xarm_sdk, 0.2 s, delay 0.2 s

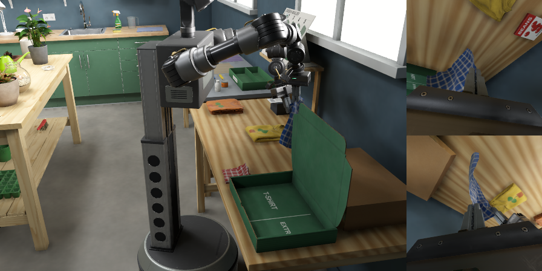R 529 -44 1122, 9 18 -98, -96 28 -4, 2. L 505 81 1020, 32 -22 -92, 78 61 13, 2. Base. Camera 459 -1657 1658, -19 89 -41, 98 20 -2
right.set_servo_cartesian([528.8, -44.5, 1121.6, -177.8, 11.2, -106.0])
right.set_gripper_position(16)
left.set_servo_cartesian([505.2, 81.3, 1019.9, 172.1, 21.8, 125.3])
left.set_gripper_position(15)
base.move(0.0, 0.0, 0.0)

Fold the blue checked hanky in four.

right.set_servo_cartesian([533.0, -49.2, 1102.8, -176.7, 13.6, -93.3])
right.set_gripper_position(0)
left.set_servo_cartesian([494.7, 92.9, 1032.7, 171.1, 14.8, 119.8])
left.set_gripper_position(37)
base.move(-0.2, 0.0, 0.0)
